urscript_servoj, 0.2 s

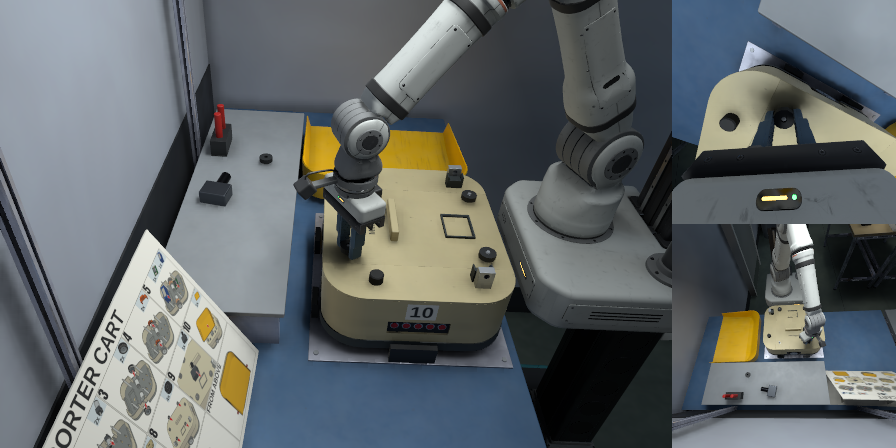R joints -20 24 114 0 42 168, 505 161 159, 0 0 -100, 54 -84 0, 27. Torso joints 577. Base. Camera 554 857 769, -3 -78 -63, -100 -1 6
servoj([-0.3489, 0.4218, 1.9896, -0.0040, 0.7317, 2.9272])
rq_move(193)
set_torso([0.577])
set_base([0.000, 0.000, 0.0000])

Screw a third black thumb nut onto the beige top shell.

servoj([-0.3517, 0.4251, 1.9913, -0.0010, 0.7268, 2.9303])
rq_move(255)
